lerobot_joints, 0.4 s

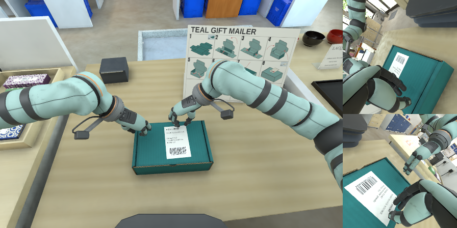R joints 61 42 -47 107 110 -85 -4, 434 -34 117, 1 0 -100, -6 100 0, 13, tips 13 27 105, 18 52 105, 3 53 105. L joints 63 63 -56 127 101 -72 -6, 399 104 124, 23 9 -97, 10 99 11, 13, tips 13 -26 105, 18 -52 105, 3 -52 106. Torso joints 231. Base. Head 0 45. Camera 147 1 547, 60 0 -80, 0 -100 0
{"right_j1.pos": 60.8, "right_j2.pos": 41.9, "right_j3.pos": -47.2, "right_j4.pos": 106.6, "right_j5.pos": 109.6, "right_j6.pos": -84.7, "right_j7.pos": -3.5, "right_grip.pos": 16, "right_thumb_x.pos": 13.1, "right_thumb_y.pos": 26.7, "right_thumb_z.pos": 104.7, "right_index_x.pos": 17.6, "right_index_y.pos": 52.2, "right_index_z.pos": 105.3, "right_middle_x.pos": 3.3, "right_middle_y.pos": 52.6, "right_middle_z.pos": 105.5, "left_j1.pos": 63.4, "left_j2.pos": 62.5, "left_j3.pos": -56.0, "left_j4.pos": 126.9, "left_j5.pos": 100.7, "left_j6.pos": -71.7, "left_j7.pos": -5.8, "left_grip.pos": 16, "left_thumb_x.pos": 12.7, "left_thumb_y.pos": -26.5, "left_thumb_z.pos": 104.7, "left_index_x.pos": 17.9, "left_index_y.pos": -51.8, "left_index_z.pos": 105.1, "left_middle_x.pos": 3.3, "left_middle_y.pos": -52.0, "left_middle_z.pos": 105.5, "t1.pos": 231.0, "forward.pos": 0.0, "left.pos": 0.0, "turn_left.pos": 0.0, "pan.pos": 0.0, "tilt.pos": 44.7}

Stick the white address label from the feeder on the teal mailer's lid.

{"right_j1.pos": 59.4, "right_j2.pos": 40.0, "right_j3.pos": -48.3, "right_j4.pos": 105.2, "right_j5.pos": 107.2, "right_j6.pos": -83.6, "right_j7.pos": -4.9, "right_grip.pos": 16, "right_thumb_x.pos": 13.2, "right_thumb_y.pos": 26.8, "right_thumb_z.pos": 104.7, "right_index_x.pos": 17.4, "right_index_y.pos": 52.1, "right_index_z.pos": 105.9, "right_middle_x.pos": 3.3, "right_middle_y.pos": 52.5, "right_middle_z.pos": 105.5, "left_j1.pos": 56.8, "left_j2.pos": 60.5, "left_j3.pos": -54.8, "left_j4.pos": 129.7, "left_j5.pos": 89.5, "left_j6.pos": -66.7, "left_j7.pos": 6.3, "left_grip.pos": 16, "left_thumb_x.pos": 12.8, "left_thumb_y.pos": -26.2, "left_thumb_z.pos": 105.1, "left_index_x.pos": 17.9, "left_index_y.pos": -52.0, "left_index_z.pos": 105.2, "left_middle_x.pos": 3.3, "left_middle_y.pos": -51.9, "left_middle_z.pos": 105.8, "t1.pos": 231.0, "forward.pos": 0.0, "left.pos": 0.0, "turn_left.pos": 0.0, "pan.pos": 0.0, "tilt.pos": 44.7}
